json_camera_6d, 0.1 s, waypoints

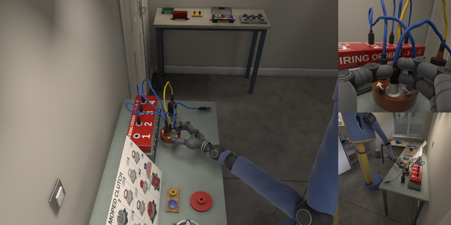R 25 87 1516, -78 -40 47, 62 -55 57, 6, tips 0 -14 158, 15 14 162, -15 16 162. Base. Camera 1193, -1 -75 -66
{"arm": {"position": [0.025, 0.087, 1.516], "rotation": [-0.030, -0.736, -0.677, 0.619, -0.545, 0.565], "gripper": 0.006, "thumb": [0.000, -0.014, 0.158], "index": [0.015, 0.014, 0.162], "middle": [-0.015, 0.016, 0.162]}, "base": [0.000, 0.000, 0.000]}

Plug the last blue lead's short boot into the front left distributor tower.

{"arm": {"position": [0.026, 0.098, 1.524], "rotation": [-0.033, -0.737, -0.675, 0.620, -0.545, 0.565], "gripper": 0.000, "thumb": [0.000, 0.007, 0.144], "index": [0.015, -0.007, 0.148], "middle": [-0.015, -0.005, 0.149]}, "base": [0.000, 0.000, -0.001]}
